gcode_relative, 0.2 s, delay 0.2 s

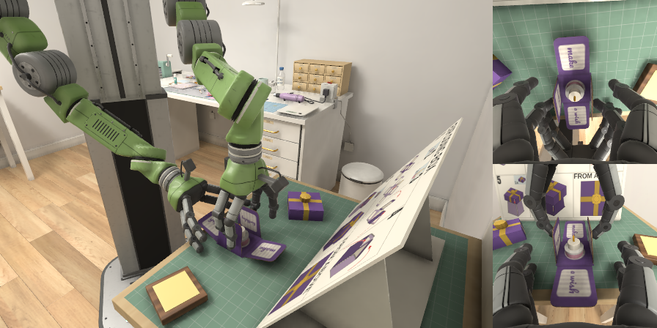R 455 160 830, 80 49 -34, 52 -85 0, 126, tips 18 -73 147, 18 74 147, -18 74 147, -18 -74 147. L 507 192 856, 0 0 -100, 42 -91 0, 107, tips 18 59 147, 18 -64 147, -18 -38 147, -18 38 147. Base. Camera 939 19 1225, -83 34 -45, 38 93 -1

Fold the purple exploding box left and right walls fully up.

T1 G91 G1 X-2.5 Y-1.5 Z0.3
T1 M100 (thumb) 0.0 1.0 0.0
T2 G91 G1 X-0.2 Y0.3 Z-10.9 A0.0 B0.0 C0.0 S107.1
T2 M100 (ring) 0.0 0.3 -1.0
